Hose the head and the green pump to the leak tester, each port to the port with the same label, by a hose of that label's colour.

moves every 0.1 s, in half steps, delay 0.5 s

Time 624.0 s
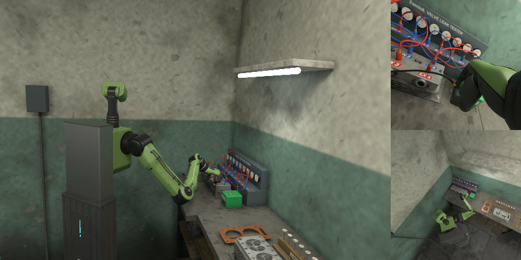C510 R540649631521597512597478505002t518534606i518558607m506545562r490543555e487637555

hold
R500500504
hold
R500498500
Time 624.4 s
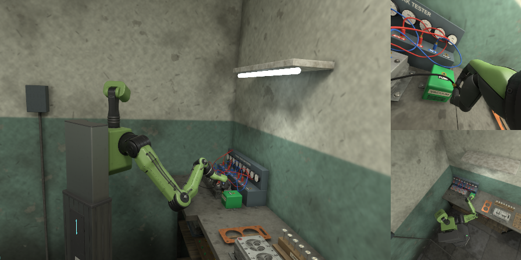C510 R548649605523597509597478489002t518534606i518558607m506545562r490543555e483637540

hold
hold
hold
R507492512512504497500
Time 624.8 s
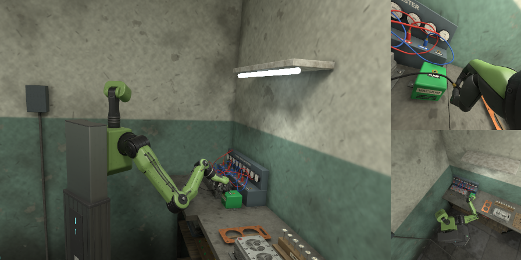C510 R548650603523597509597479488002t518534606i518558607m506545562r490543555e483637539

R514484525525508492500
R522478539541510490500
R527478545551510488500
R531486546558508488500
R531498541558506490500t501512494i502488493
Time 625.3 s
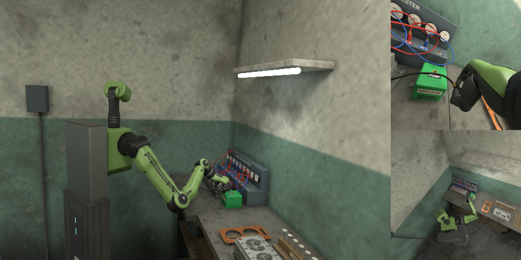C510 R548649603523597509597478488002t518534606i518558607m506545562r490543555e483637540

R535500534559506492500
R539496528561506495500t502514492i503486491
R544496524560506500500t502517491i503484489
R542502520555506504500t503519489i504482487
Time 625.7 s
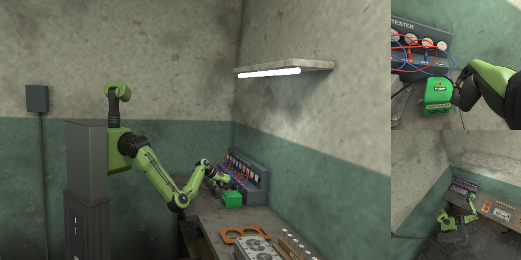C510 R553645612531588535594477474002t518534606i518558607m506545562r490543555e483637540

R529516514539504506500t503521487i504480485
R516528507521500505500
R504524500t503516491i503484489m500501499
R502512499503500501500t503512494i503487492r500501499
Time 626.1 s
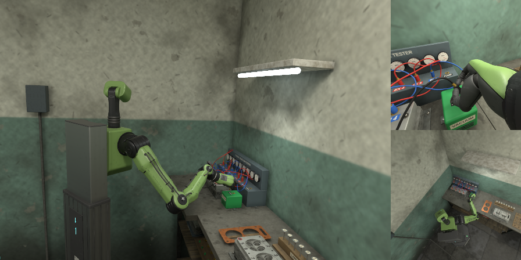C510 R561644620537565566592487462001t517535606i519557607m506545562r490543555e482637537

R500502500t502509496i502489494
Rm500500501
Rt502510495r500499501
hold
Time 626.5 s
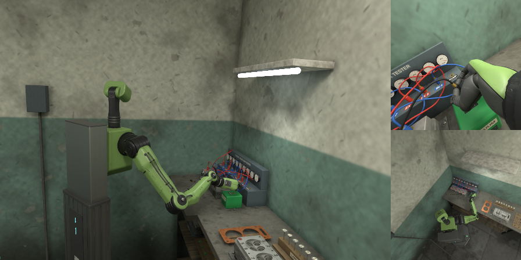C510 R566647623536549580591499459001t517535605i519557607m506545562r490543555e481638538

hold
hold
R503506503509494496500
R507512506517488493500
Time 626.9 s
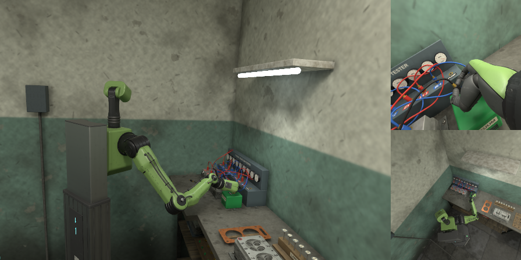C510 R566648623536548580591500459002t517535606i519557607m506546562r490544555e481638538

R506516504515490494500t503512494i502488492
R501510502t502510495i501489493
R498508501502498499500
Rt502512494i503488494
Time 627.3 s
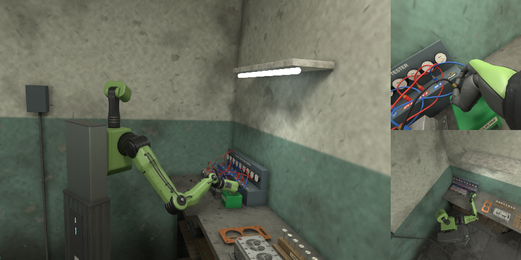C510 R566648623536548580591500459002t517535606i520557607m506546562r490543556e481638537

R499504498
hold
Ri494491495
hold
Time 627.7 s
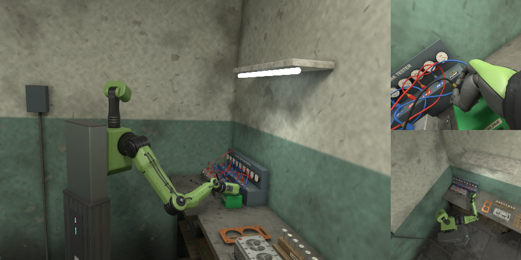C510 R567650624532540586594500465002t517534606i518557607m506546562r490543556e480639536

hold
R498504501t504514493i501485490
Rt504518490i504482488
Rt504520488i504480486
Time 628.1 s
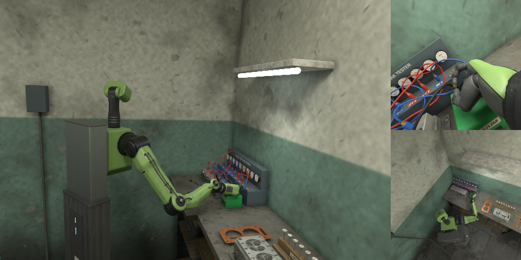C510 R567651624532540586594500465000t515535605i527555607m506546562r490543556e480639536

Rt504522486i504478484
Rt506525483i506476481
R498502501
R494500502500500500500
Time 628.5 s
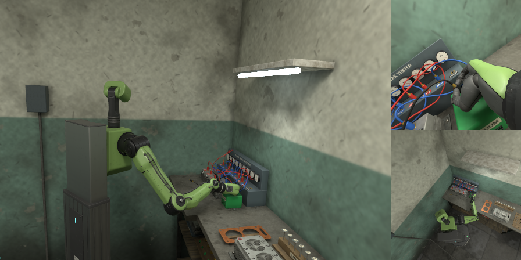C510 R567650624532540586594500465001t516535606i519557608m506546562r490543556e480639536

R492502501500498500500
R491502499t505522486i505478484
R490502497t504518490i504482488m500500499r500501499
R492500497500498500500t503514493i503485491
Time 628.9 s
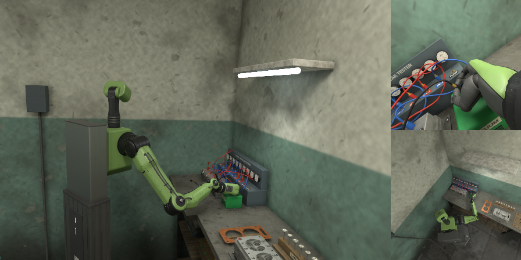C510 R567650624532540586594500465001t516535605i519557608m506546562r490543556e480639536

R492500497t503512494i503487492
R490502496t504513494m500500501
R496502495t504516491i504484489r500499501
R502502493t505518490i504481487
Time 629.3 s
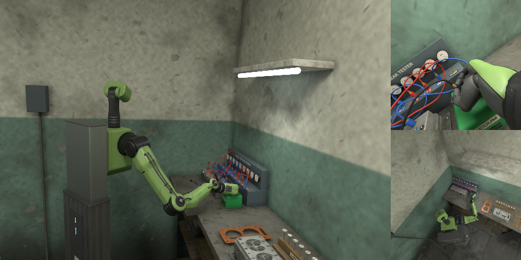C510 R565650624531540586594500466001t516536605i518557608m506546562r490543556e479639535

R508502493t506521488i505479485
R508502493500502500500t506523486i506477483
R506502493t506525483i506476480
hold
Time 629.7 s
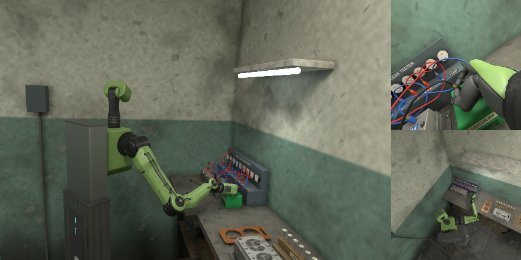C510 R564650624530540587594500467001t515535605i518558609m506546562r490544555e479639533

hold
R501504497
hold
hold
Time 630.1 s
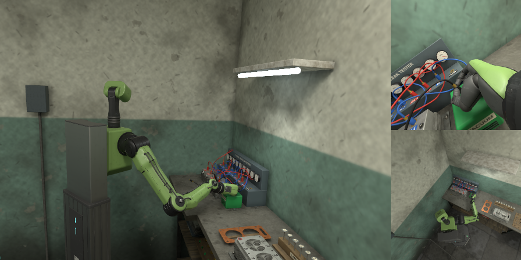C510 R565650623531540586594500467001t516535606i518557609m506546562r490543556e479638533

hold
hold
hold
hold
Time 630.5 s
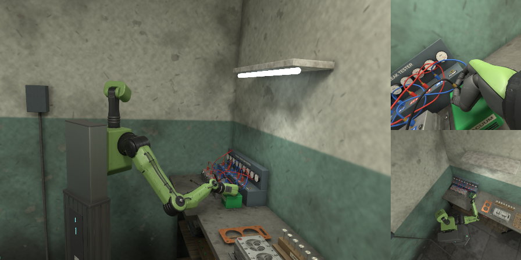C510 R565650623531540587594500467001t517535606i518557609m506546562r490543556e480638533

R501506497
hold
hold
hold
hold
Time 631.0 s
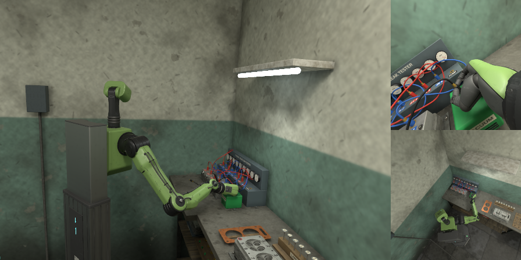C510 R565650622531540586594500467001t517535606i518557609m506546562r490543556e480638533

hold
R499508496491506504500
R499512496485508506500
R498514494485502500500
R499514492490494496500
R498512490496498500500
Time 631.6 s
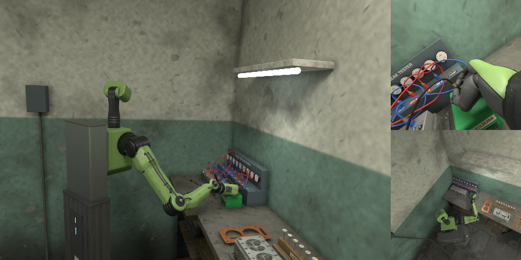C510 R565650623531540587594500467001t517535606i518557609m506546562r490543556e479638533

R498512490501506508500
R498512494500504506500
R499512496497498499500
hold
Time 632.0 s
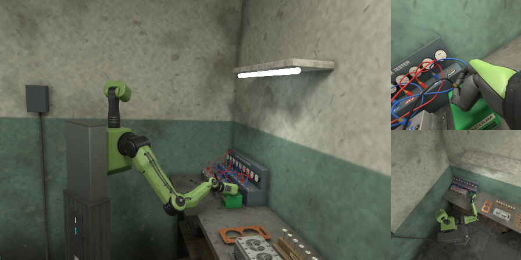C510 R565651623532546583594497465001t518535606i518557609m506546562r490543556e480638534

hold
R500512496
hold
hold
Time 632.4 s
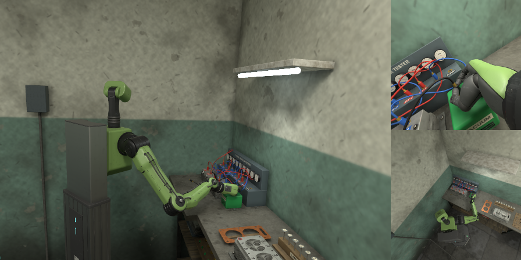C510 R565651622532546583594497465001t518535606i518557609m506546562r490543556e479638534

hold
R500512494496500501500
R500512494496498500500
R500512496500502504500
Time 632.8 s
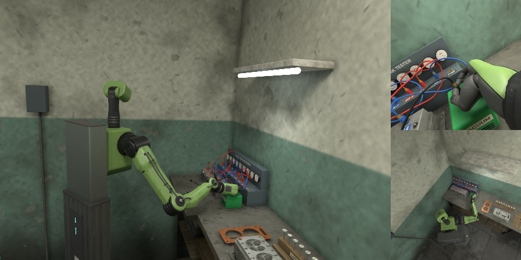C510 R565652622532546583594496466001t518535606i518557609m506546562r490543556e479638534

R501512497504508509500
R498512494500504506500
R496512491498498501500
R498512490496498500500
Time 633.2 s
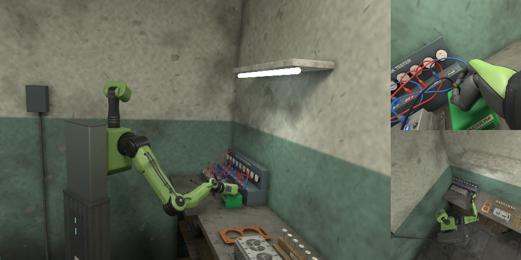C510 R565652622532546583594495467001t518535606i518557609m506546562r490543556e479638534

R500514494
hold
hold
hold
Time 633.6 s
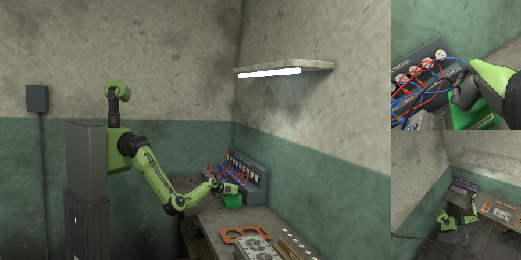C510 R565652622532546583594497465001t518535606i518557609m506546562r490543556e479638534

hold
R501502497501504504500t502524485i505478483m500499501r500500501
R501496497503508507500t501512495i503489492m500499505r500498504
R498494494t499498499i500504497m500497508r500498508
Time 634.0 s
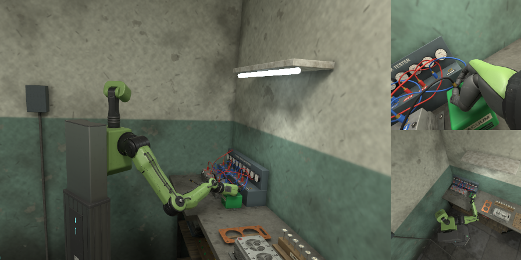C510 R565652622532547582594496466001t519535606i518557609m506546562r490543556e479639534

R496490489t499491501i497510499m500499507r500500507
R491478478502500499500t499491502i494512500m500500506r500499506
R486470469499500498500t499493501i496507501m500501504
R477466464492500497500t500498499i499502500m500500503
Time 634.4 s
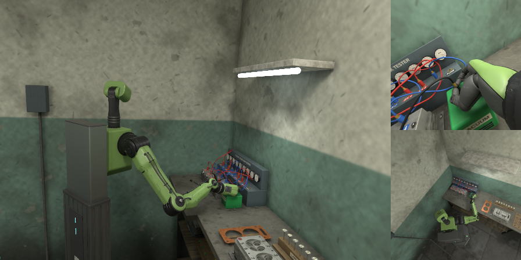C510 R565652622532547582593498464001t518535606i519557609m506545563r490543556e479639535

R465468466481500495500t500501499i500499500
R440488479461496494500
R419514491442490495500
R408532502435484498500
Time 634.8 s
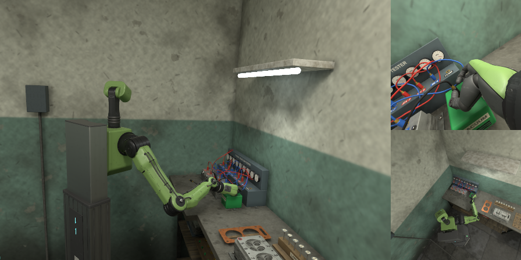C510 R564649619534546582593500462014t517526608i517568608m506544572r490541565e480635529

R408540506435478500500
R409540510438470501500
R415536514440464500500
R427530522445458498500
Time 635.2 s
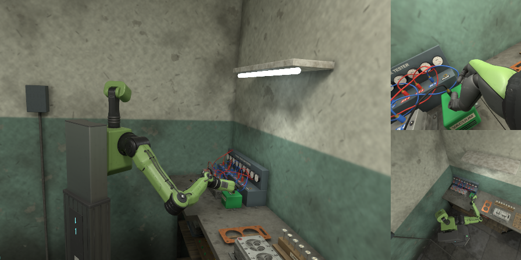C510 R555646612534560572593489465014t517526607i517568608m506543574r490540566e481631521

R442522532451452491500
R469512540460448481500
R496502545467448472500
R524494544469450465500
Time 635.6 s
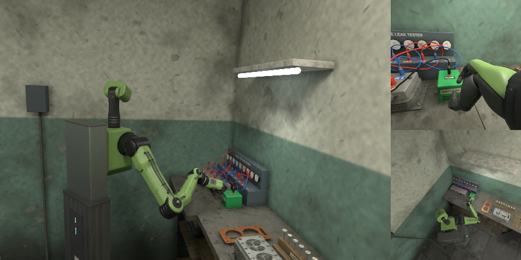C510 R536654612525586544597477489014t517526607i517568608m506543574r490540566e473641528

R541488538467454461500
R549484526462460459500
R552482516459464460500
R550480508455468462500
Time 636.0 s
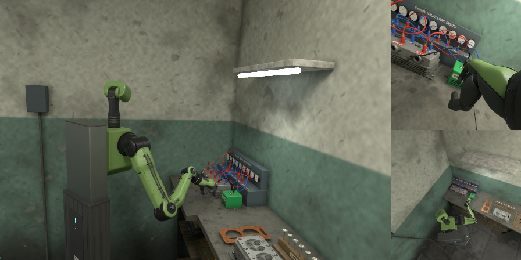C510 R527658618523595522591471529014t517526607i517568608m506543574r490540566e467647536

R551480504451470463500
R553478498447472465500
R556478495446474466500
R563482490444476466500
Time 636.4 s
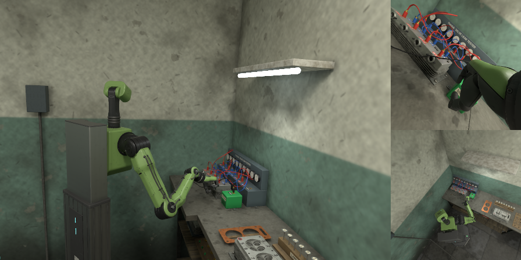C510 R536655624543590509568461563014t517526607i517568608m506543574r490540566e470648543

R568490488445478470500
R561502486460486479500
R548510485476492488500
R528510489489498494500
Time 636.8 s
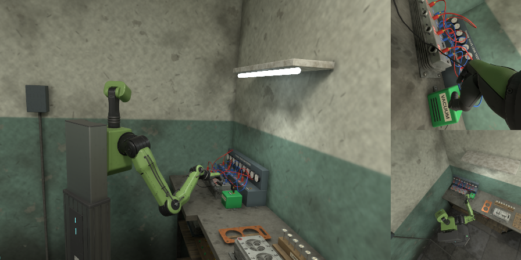C510 R547650624565576490543474586014t517526607i517568608m506543574r490540566e474646548

R511504496
R502500499
hold
R500500500500500500500
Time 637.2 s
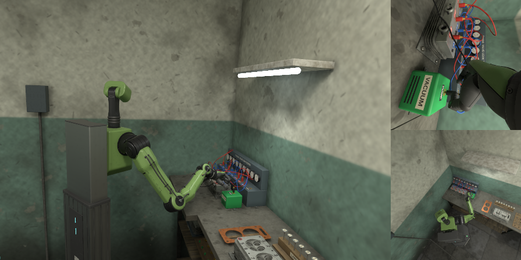C510 R561649621579558478529498596014t517526607i517568608m506543574r490540566e479643552

hold
R500502500
R506502500
R512504497
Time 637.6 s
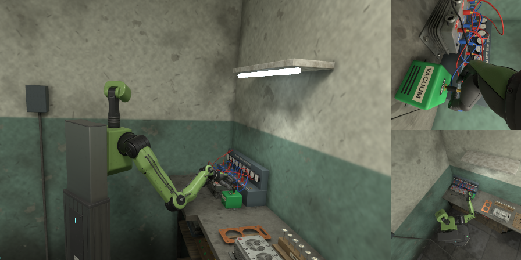C510 R563649620580555476528500596014t517526607i517568608m506543574r490540566e479643552

R516504496499500498500
R514504497
R510502498
R506500500
R504500499500500500500
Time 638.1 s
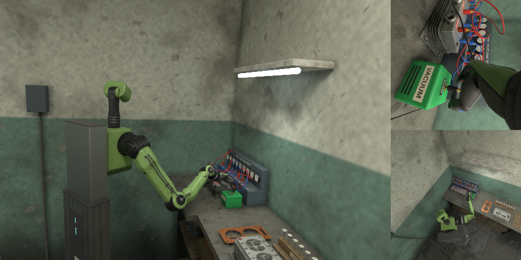C510 R564650620580555476528500596014t517526607i517568608m506543574r490540566e480642552

hold
hold
Rt500503500i500496500
Rt500504500i501495500
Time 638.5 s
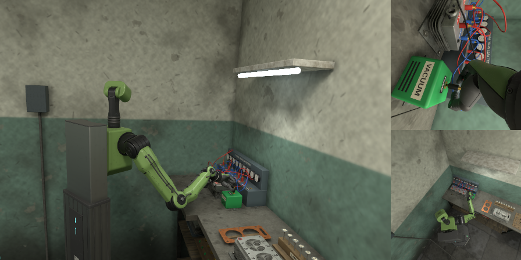C510 R567650619580554476529500596014t517526607i517568608m506543574r490540566e480642552

Ri501495500
Rt500503500i501495500
Ri500495500
Rt500502500i500495500
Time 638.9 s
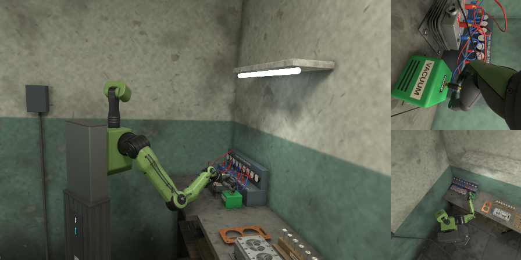C510 R567650619580554476529500596013t517527607i517567608m506543574r490540566e480642552

Rt500503500i500500499
Rt500503499i500501499
Rt500503499
Rt500503500
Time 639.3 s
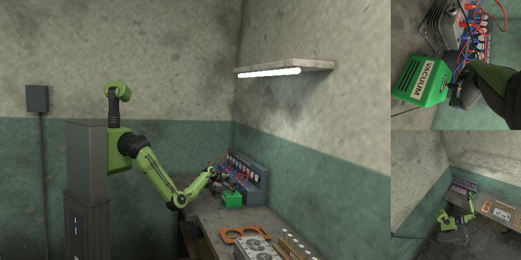C510 R567650619580554476529500596006t517531607i518561608m506543574r490540566e480642552

Rt501508495i502490495m500500498r500500499
Rt503518488i504481488m500500497r500500497
Rt504525481i506475482m500500497
Rm500500497r500500497
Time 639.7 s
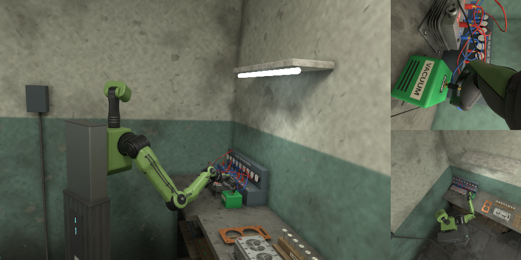C510 R567650619580554476529500596003t517535606i518561608m506543574r490540566e480642552

Rt503522485i505478485m500500497r500500497
Rt502519488i504480488m500500497
Rt502515490i503483490m500500497r500500497
Rt502513492i503485492m500500497
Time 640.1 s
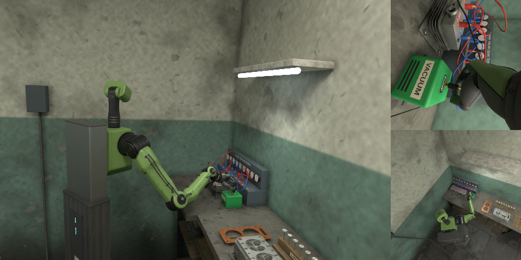C510 R567650619580554476529500596000t518536606i518559607m506544572r490540563e480642552

R500502500m500500497r500501497
hold
Rm500501497r500501498
R498504501
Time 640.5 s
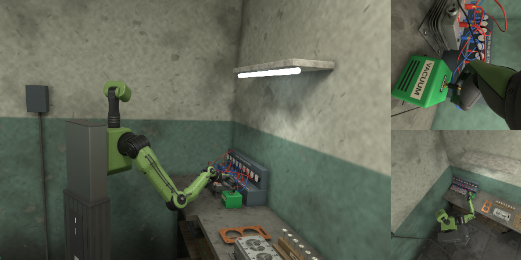C510 R567650619580554476529500596000t518537606i519560608m506544568r490540560e480642552

R497506499
R497512497504498500500t502516490i503483489r500501499
R499516496508498499500t503519488i504481487
R499522496510498498500t504521486i505478485r500501499
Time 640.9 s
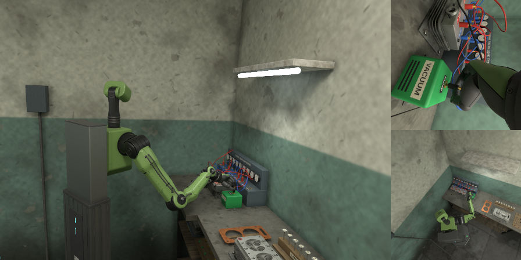C510 R567650619580554476529500596000t517536606i518559608m506544564r490541557e480642552

R500526494510498498500t505523483i505476482
R502530493511498500500t506526481i506474480
R504534494511498500500t507526480i507473479
R504536494509498501500
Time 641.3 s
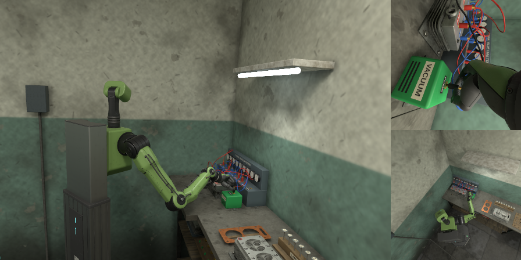C510 R566651619581554478528497596000t516537606i519559609m506545563r490542556e480642550

R506536493507498502500
R503534492510498503500
R502532493512496502500
R500526494
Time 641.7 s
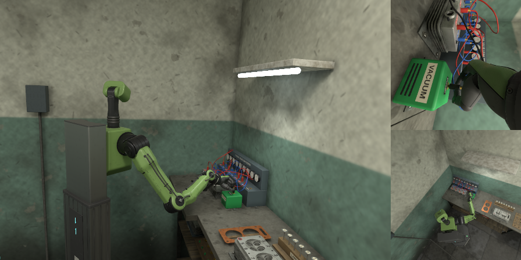C510 R566652619583554485525488596000t513538605i518560609m506545563r490543555e479642546

R502526495499500503500
R507526497487504505500
R512526497481506505500
R509526496487504505500
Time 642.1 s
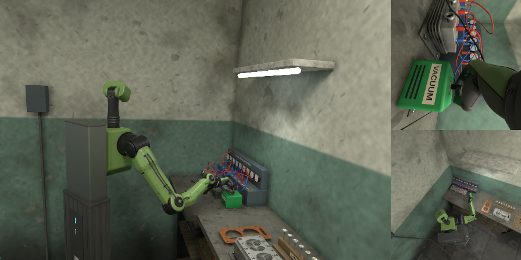C510 R566654619584554492522479595000t512538605i518560609m506545563r490543555e478642542

R507526495497502503500
hold
R507526495499500503500
hold
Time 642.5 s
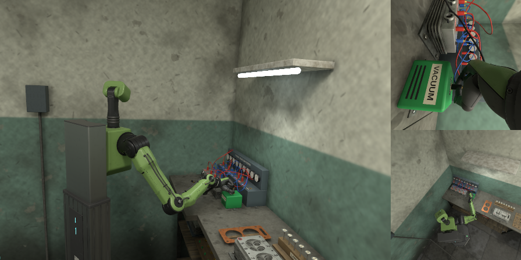C510 R566654619584554489523484596000t511539605i518560609m506545563r490543555e478643544

hold
R506518498489504504500
R506510500479506506500
R505504502477506507500
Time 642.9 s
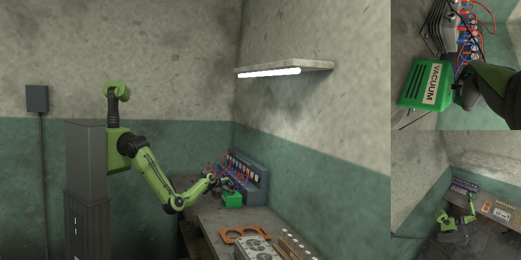C510 R566654619584554489523484596000t511539605i518560609m506545563r490543555e478643544

R505498502479504506500
R503496501486502503500
R503494501
R502496499498502501500
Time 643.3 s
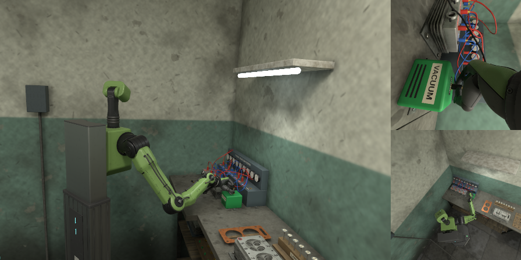C510 R566654619583554484525490596000t512538605i518560609m506545563r490543555e478643546

hold
Rt507525482i507473480
Rt506523484i506475482
hold
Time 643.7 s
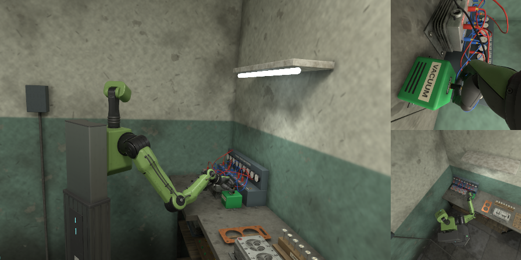C510 R566654619581554478527499596000t514538605i518560608m506545563r490543555e479643550

hold
R501496502t506526481i506473480
Rt507527480i507472479
hold
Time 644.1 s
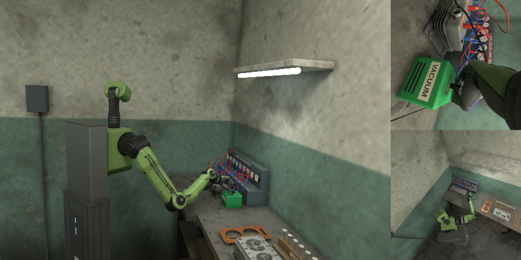C510 R566654619581555477528500596000t515538606i518560608m506545563r490543555e479643551

hold
Rt506524483i506475481m500500501r500500501
Rt504511493i503486491m500499505r500499505
Rt502496500i500502498m500501507r500498508
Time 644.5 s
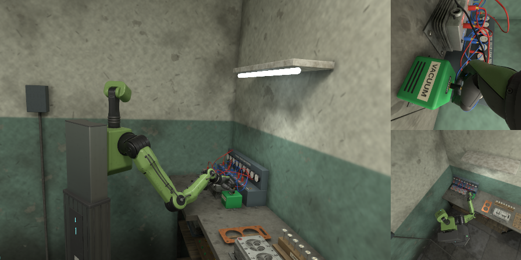C510 R566654619581555477528500596000t515538606i518560608m506545563r490543555e479643551

Rt501489501i499508499m500499509r500499507
R498498501t500488502i498509500m500499507r500499507
Rt500492501i499507501m500500502r500499506
Rt500498500i499502500m500500501
Rr500500503
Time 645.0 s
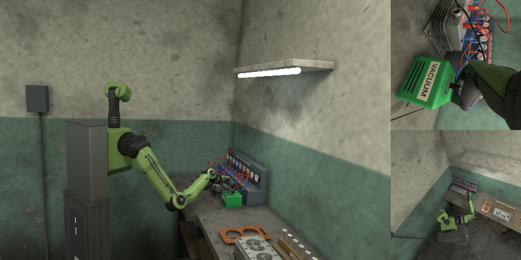C510 R567653619581554477528500596001t517536606i519560608m506544567r490541560e479642551

R496500501i500499500
R491498504r500501501
R481490507500498500500r500501500
R471480509r500501499
